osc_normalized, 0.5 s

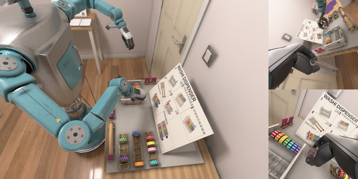R 503 -88 105, -2 15 -99, 99 12 0, 21, tips 15 22 124, 15 72 125, 6 44 63. L 430 293 215, 17 3 -99, -66 75 -9, 16, tips 16 -31 124, 24 -62 125, 6 -62 125. Base. Camera 470 -543 760, 1 63 -78, 100 2 4

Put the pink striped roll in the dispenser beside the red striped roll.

[-0.017, 0.732, -0.001, -0.007, -0.008, -0.003, 0.87, 0.000, 0.000, 0.000, 0.000, 0.000, 0.000, 0.000, 0.000, 0.000, 0.000, 0.000, 0.000, 0.000, 0.000, 0.000, 0.66, 0.000, 0.000, 0.000, 0.000, 0.000, 0.000, 0.000, 0.000, 0.000, 0.000, 0.000, 0.000]
